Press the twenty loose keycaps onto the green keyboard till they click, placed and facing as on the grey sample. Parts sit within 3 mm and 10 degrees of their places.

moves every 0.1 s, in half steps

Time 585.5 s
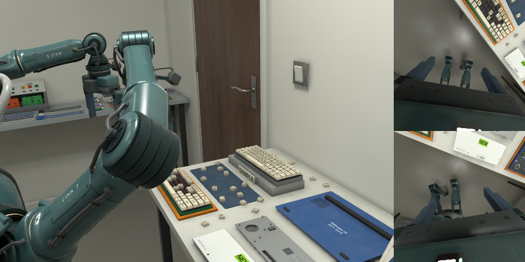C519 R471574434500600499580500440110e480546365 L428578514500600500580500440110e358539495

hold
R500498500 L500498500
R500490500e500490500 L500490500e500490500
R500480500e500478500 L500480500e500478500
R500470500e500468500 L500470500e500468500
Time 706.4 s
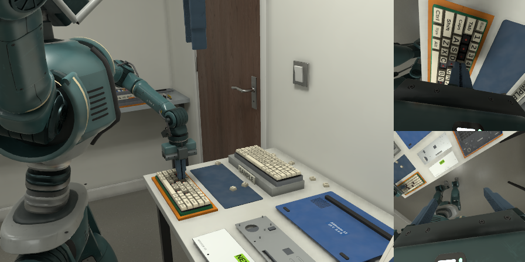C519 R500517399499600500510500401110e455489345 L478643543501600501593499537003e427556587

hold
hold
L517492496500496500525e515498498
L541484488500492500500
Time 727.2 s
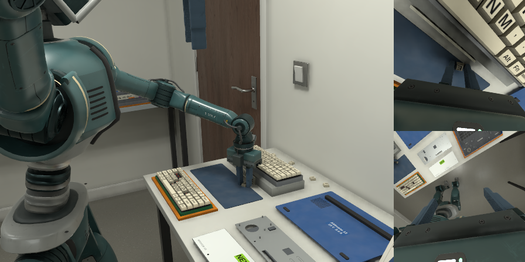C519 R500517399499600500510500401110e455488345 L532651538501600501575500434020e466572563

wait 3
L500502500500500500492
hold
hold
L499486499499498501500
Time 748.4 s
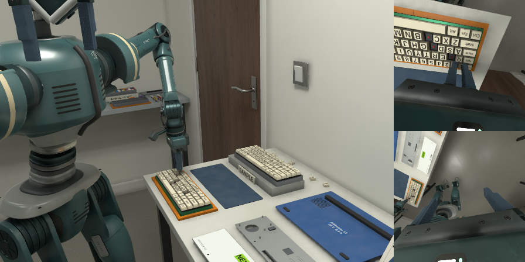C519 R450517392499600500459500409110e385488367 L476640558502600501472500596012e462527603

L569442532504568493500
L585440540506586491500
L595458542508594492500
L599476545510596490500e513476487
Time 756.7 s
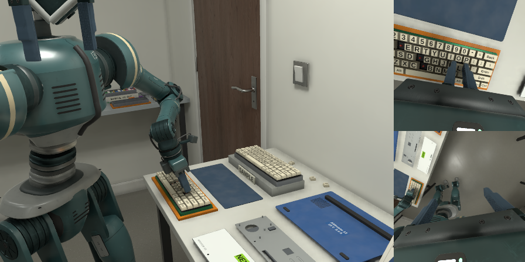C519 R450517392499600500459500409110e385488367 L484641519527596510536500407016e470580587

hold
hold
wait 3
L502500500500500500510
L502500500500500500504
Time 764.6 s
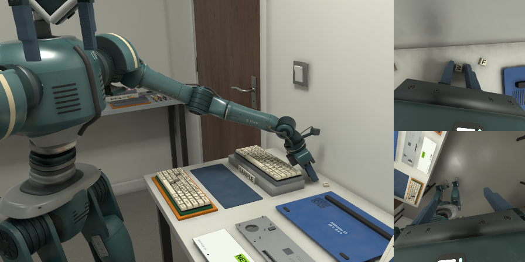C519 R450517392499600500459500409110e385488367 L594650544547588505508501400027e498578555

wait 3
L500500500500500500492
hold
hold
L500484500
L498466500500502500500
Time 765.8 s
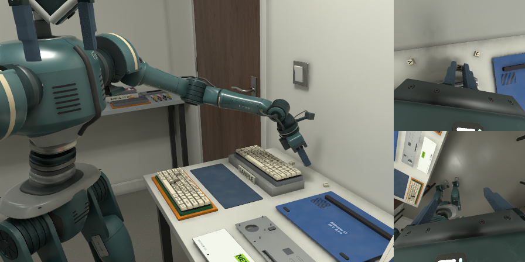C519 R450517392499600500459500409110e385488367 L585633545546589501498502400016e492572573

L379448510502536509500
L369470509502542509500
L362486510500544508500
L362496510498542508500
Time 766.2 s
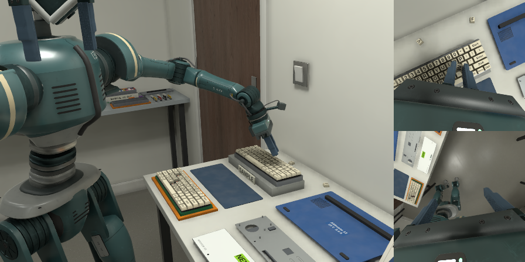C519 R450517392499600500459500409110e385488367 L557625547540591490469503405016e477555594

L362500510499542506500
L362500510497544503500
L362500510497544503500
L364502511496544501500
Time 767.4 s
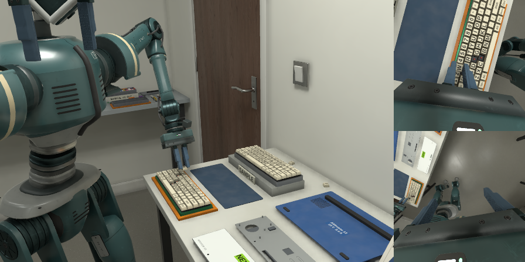C519 R450517392499600500459500409110e385489367 L481637551519589458409500459016e453523605

L470516504498508500500
L487508503
hold
hold
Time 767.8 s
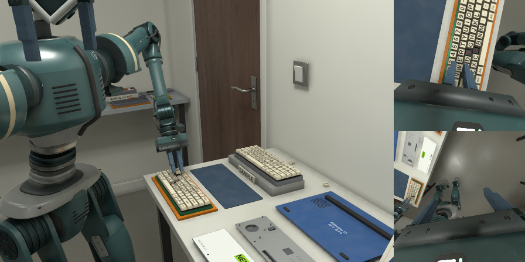C519 R450517392499600500459500409110e385489367 L475640551517588456407500464016e451525606

hold
hold
L502504500
L502510500
hold
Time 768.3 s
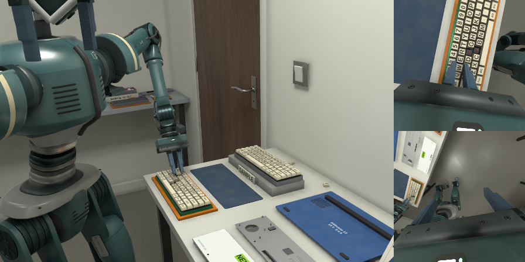C519 R450517392499600500459500409110e385489367 L475642551517588456407500464016e451526606

hold
hold
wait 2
L500500500500500500510
L500500500500500500504
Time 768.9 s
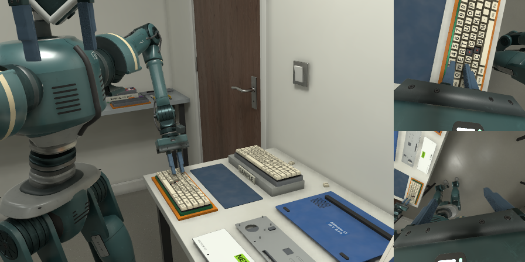C519 R450517392499600500459500409110e385489367 L475642551517588456407500464024e451526606

L500498500
L500494500
L500494502509500504500
L500500502524500510500
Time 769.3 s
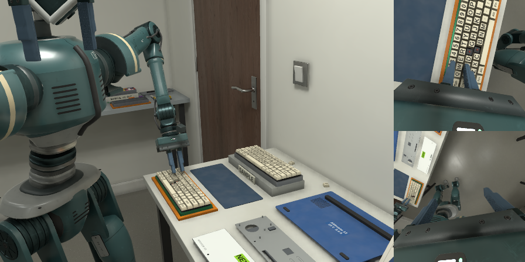C519 R450517392499600500459500409110e385489367 L475641552515591461407500464020e452525605

L498504500536500514500
L498504500540500515500
L496502501540500515500
L497502503540500515500
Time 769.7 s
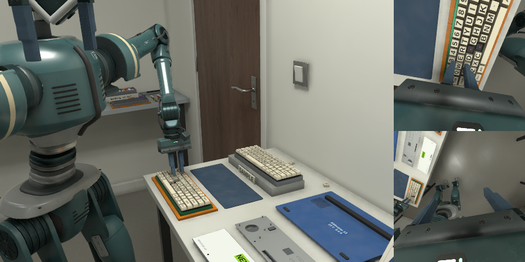C519 R450517392499600500459500409110e385489367 L475642552504599489407500464020e460528604

L497502503532500513500
hold
L500500502504500501500
hold
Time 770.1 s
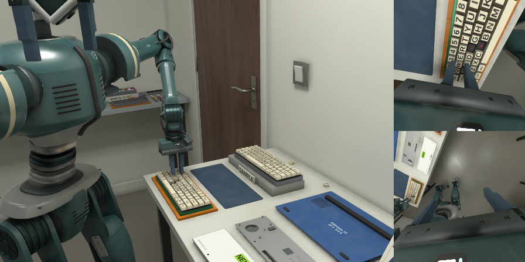C519 R450517392499600500459500409110e385489367 L475642552500600500407500464020e463533603

hold
L500500500500500500486
hold
hold
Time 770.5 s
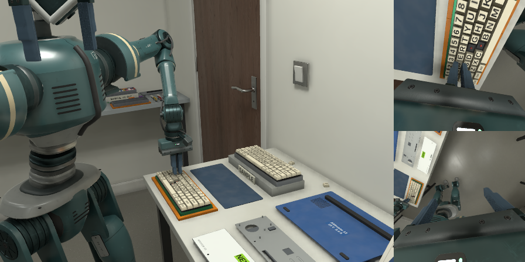C519 R450517392499600500459500409110e385489367 L474642552500600500407500464008e463533603

hold
hold
hold
L502504500
L502506500
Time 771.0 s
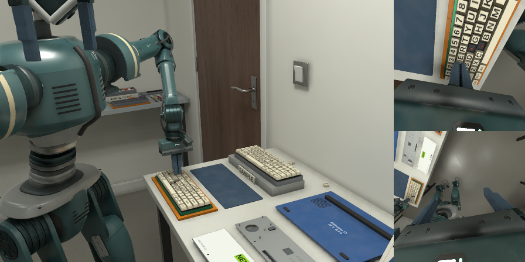C519 R450517392499600500459500409110e385489367 L475642552500600500407500464003e463533603

L500510500
L498512500
L498514500
L498520500
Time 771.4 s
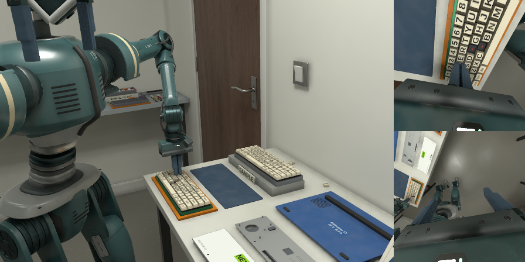C519 R450517391499600500459500409110e385488367 L475643552501600500407501464003e464534603

L498522500
hold
L498512500
L498498500
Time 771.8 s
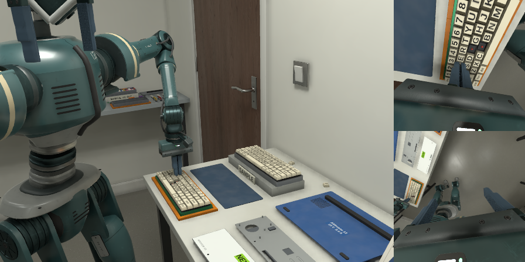C519 R450517391499600500459500409110e385489367 L475643552500600500407500464003e464534603

L498492500
L500492500
hold
hold
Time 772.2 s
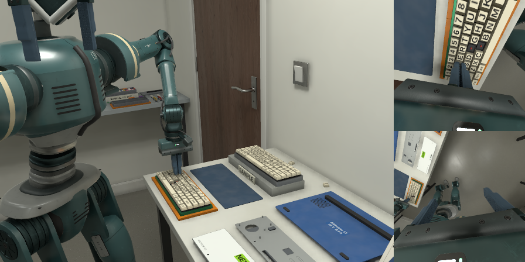C519 R450517392499600500459500409110e385489367 L475642552500600500407500464003e464533603

hold
L504484501500498500525
L512466503500494498500
L545444510503478495500
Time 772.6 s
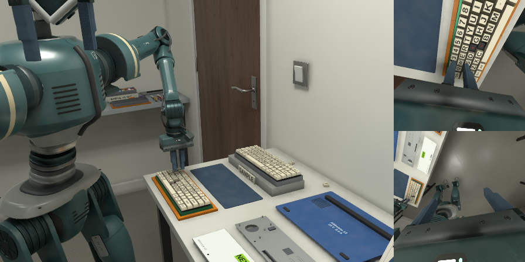C519 R450517392499600500459500409110e385489367 L477637552501600500408501460022e462530603

L580432520506462493500
L609448527504448491500
L626472530505438487500
L632488532504436484500
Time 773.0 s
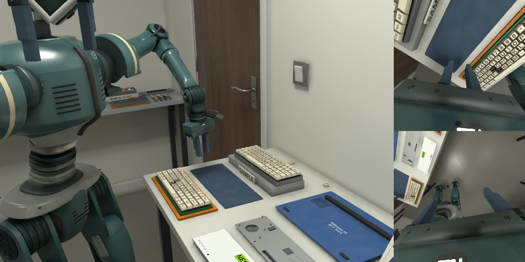C519 R450517392499600500459500409110e385489367 L502627559508599506433510427028e460528604

L631496529504438484500
L633500530502436482500
L632502532500436480500
L634500532499438479500
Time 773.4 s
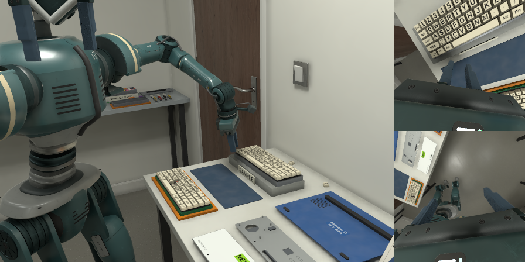C519 R450517392499600500459500409110e385489367 L531627566517598513477517404028e468538601

L632500532499438479500
L632502532497438477500
L630508531496440474500e555554457
L632526532496440474500e562556442
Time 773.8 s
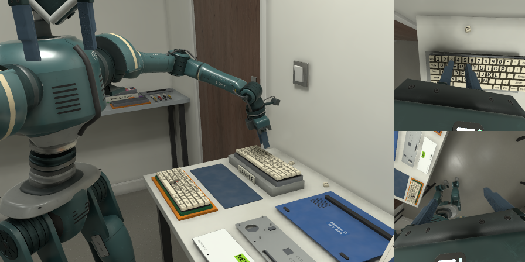C519 R450517392499600500459500409110e385488367 L560628574526595519526512404028e479550594

L629544529494442474500
L609558525493452478500
L585564521496464481500
L550558513499478487500
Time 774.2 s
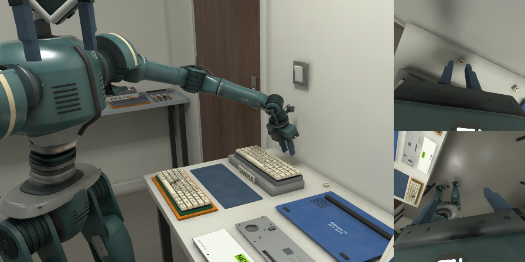C519 R450517392499600500459500409110e385488367 L581640579532592524557502418028e493563577

L523546505500490492500
L509528504
L503516503
hold
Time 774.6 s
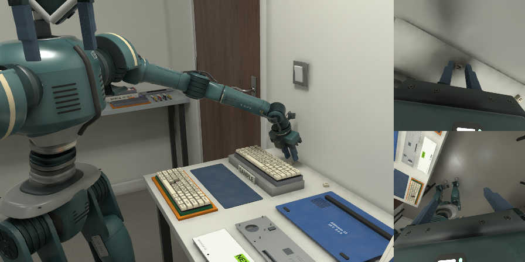C519 R450517392499600500459500409110e385488367 L583646580533591525559500419028e495568571

L500502500
hold
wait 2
L500510500500498500500
L500520498
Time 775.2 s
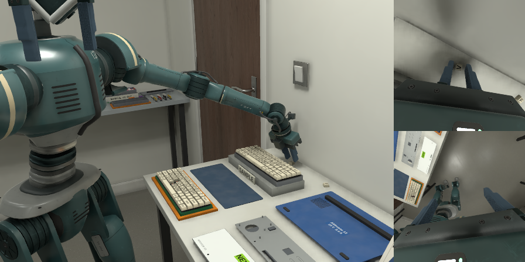C519 R450517392499600500459500409110e385488367 L583647580533591525559500420028e495568570

L498520498
L498512500
L500504500
hold
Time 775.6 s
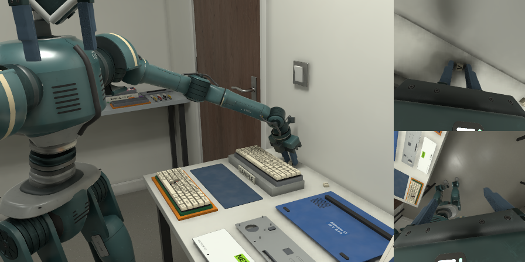C519 R450517392499600500459500409110e385488367 L583650580533591525560501420028e496570568

hold
hold
L500500500500500500482
hold
hold
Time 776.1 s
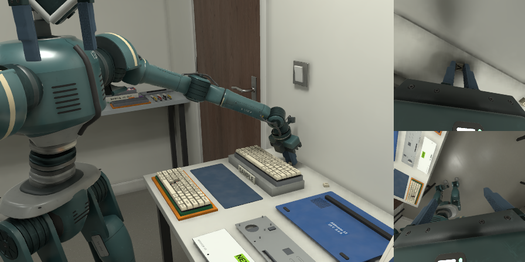C519 R450517392499600500459500409110e385488367 L583650580533591525560501420017e496570568

hold
hold
L500500500500500500493
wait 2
L500486500
L498466500500502500500
L485440495500508502500
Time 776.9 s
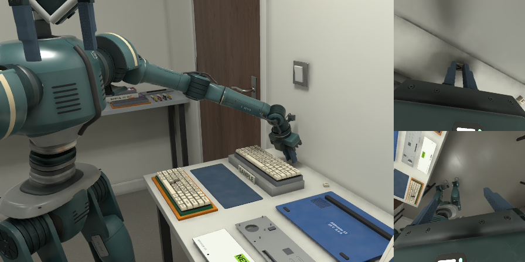C519 R450517392499600500459500409110e385488367 L583647579533591525559500420016e495568571

L462424487501516506500
L430432476499532512500
L402450464496546516500
L383472457496554516500
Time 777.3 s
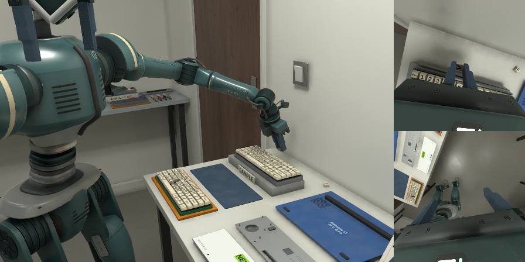C519 R450517392499600500459500409110e385488367 L569632574532593518540504408016e485556588

L373490453496558516500
L370500450495560513500
L370502450495560511500
L369502452494562509500
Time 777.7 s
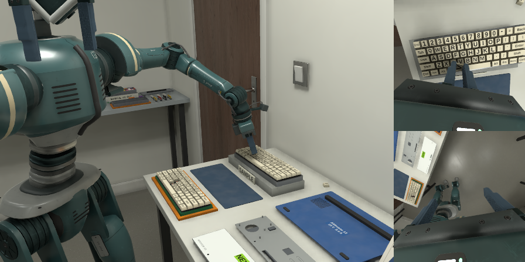C519 R450517392499600500459500409110e385488367 L541630563528596502496504400016e472543599

L369502452492562506500
L372502451493562503500
L370502450492562500500
L370502450490562498500e463458508
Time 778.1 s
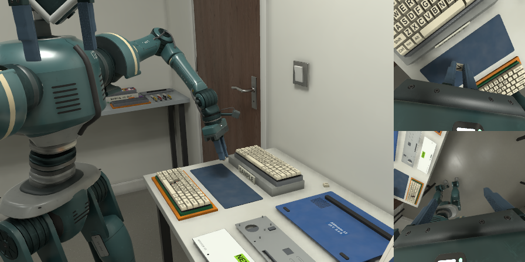C519 R450517392499600500459500409110e385488367 L513630552523596486451499413016e462530603

L373504453491560494500
L375516453492560492500
L377530454492558492500
L408528463491542494500
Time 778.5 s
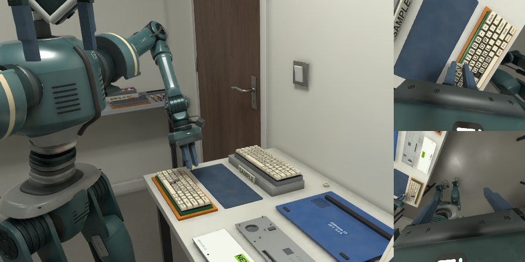C519 R450517392499600500459500409110e385488367 L486634541518594470418498443016e458526604

L448520478495524495500
L468516489497516495500
L474516490498514498500
L473516492498512498500e488524506
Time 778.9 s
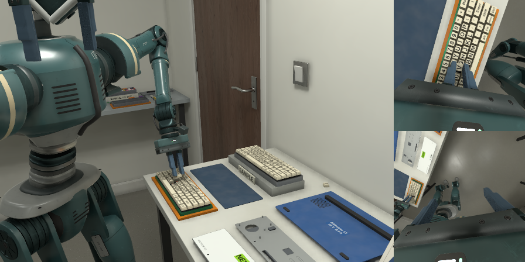C519 R450517392499600500459500409110e385488367 L476638537516592464410499457016e459530604

L475514492498512498500e473526512
L479510493498510498500e474526508
L483510494498508498500e482520506
L491506496e489512504
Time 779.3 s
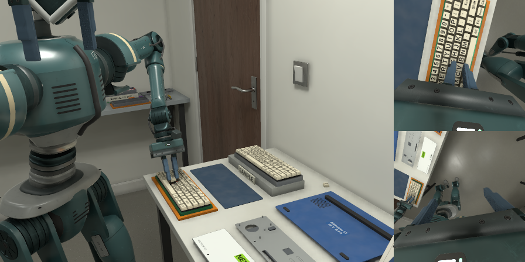C519 R450517392499600500459500409110e385488367 L472640536515591462407500463016e454535606

hold
hold
hold
hold
L502506502
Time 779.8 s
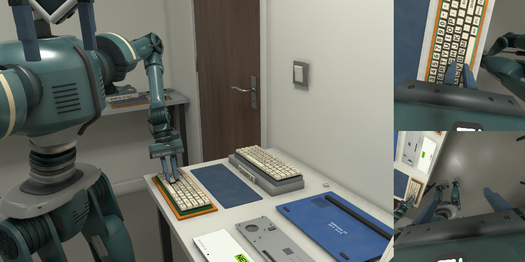C519 R450517392499600500459500409110e385488367 L471640535515591462407500464016e453535606

L502510502
L500508500
hold
L500500500
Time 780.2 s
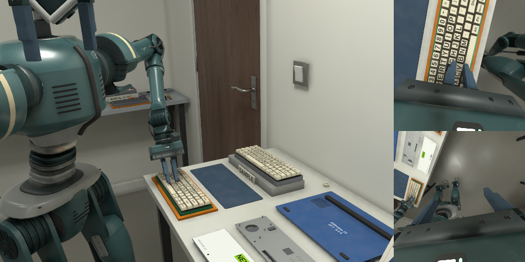C519 R450517392499600500459500409110e385488367 L471642535515591462407500464016e454537606

hold
hold
L500500500500500502510
L500500500500500502504
hold
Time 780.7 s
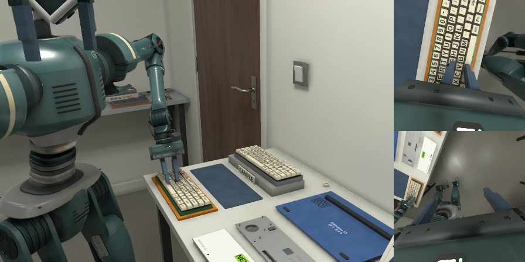C519 R450517392499600500459500409110e385488367 L471642535515591462407500464025e454536606

hold
L500498500
L500494500500500498500
L500494500508500502500
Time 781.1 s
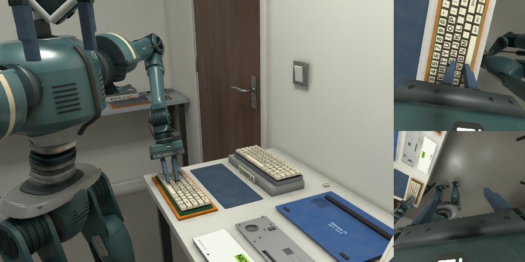C519 R450517392499600500459500409110e385488367 L471641536515591462407500464020e454536606

L500498502523500507500
L498502502532500513500
L498502500534500514500
L498502502534500514500
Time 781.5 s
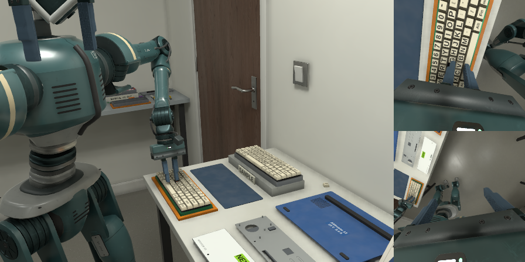C519 R450517392499600500459500409110e385488367 L471641536507598481407500463020e463540603

L498502502534500514500
L500502500526500510500
L502500500513500505500
L500500502
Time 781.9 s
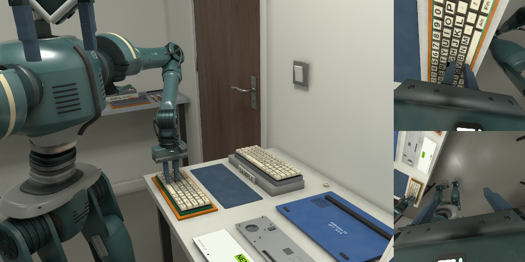C519 R450517392499600500459500409110e385488367 L471642536500600500407500463020e473545598

hold
hold
L500500500500500500486
L500500500
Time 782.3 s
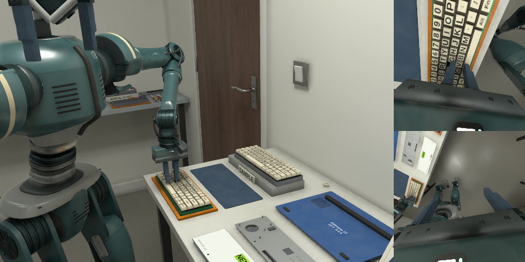C519 R450517392499600500459500409110e385488367 L471642536500600500407500463020e473545598

hold
hold
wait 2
L500502500
L500506500
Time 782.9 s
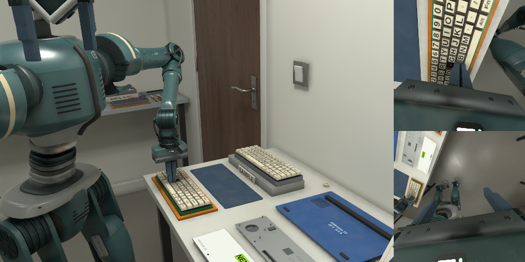C519 R450517392499600500459500409110e385488367 L471642536500600500407500463003e473545598

L500510500
L500512500
L500514500
L500518500
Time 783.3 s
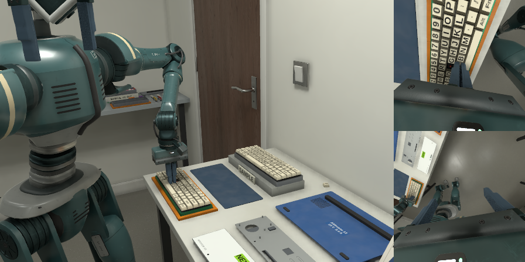C519 R450517392499600500459500409110e385488367 L471643536500600500407500463003e474546598

L500520500
L500520500500500500500
L500512500
L500498500
L500490500
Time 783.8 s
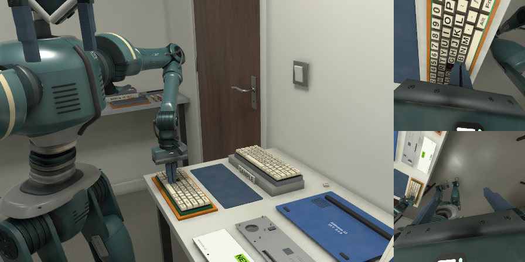C519 R450517392499600500459500409110e385489367 L471643536500600500407500463003e474546598

hold
hold
hold
hold
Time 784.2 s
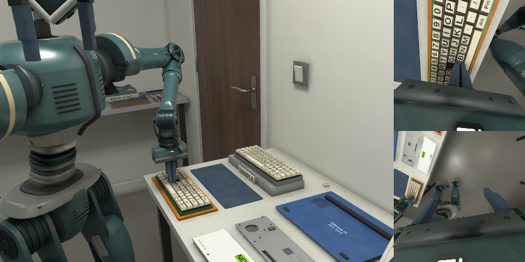C519 R450517392499600500459500409110e385488367 L471642536500600500407500463003e473546598

L507484516500500500525
L513470532
L512474529
L510484521
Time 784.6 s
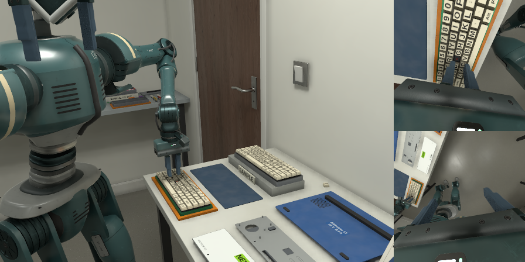C519 R450517392499600500459500409110e385488367 L473637541500600500407500463026e465541602

L509488516
L509488516
L507488516e480480506
L507488516e485476503
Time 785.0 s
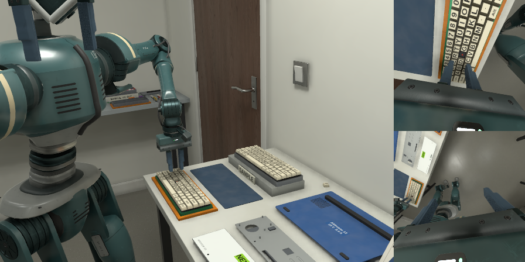C519 R450517392499600500459500409110e385488367 L474635544500600500407500464028e460537604

L509488516500500502500e489472504
L508488518e496466499
L508488518e505458495
L507488516e512456490
